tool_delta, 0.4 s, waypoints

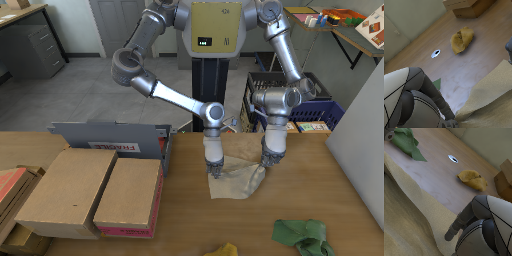R 86 657 446, 0 100 -1, 1 -1 -100, 18, tips 15 27 134, 17 76 136, 7 47 80, -11 44 71. L 255 586 431, 0 100 -1, 15 1 99, 0, tips 17 -43 133, 18 -58 134, 7 -49 68, -11 -47 60. Base. Camera 682, -1 69 72, 100 1 0

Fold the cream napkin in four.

R500500509500500500501t501500500i500500500m500500499r500500500 L500500500t500491497i501508497m500501500r500500500 B500500500
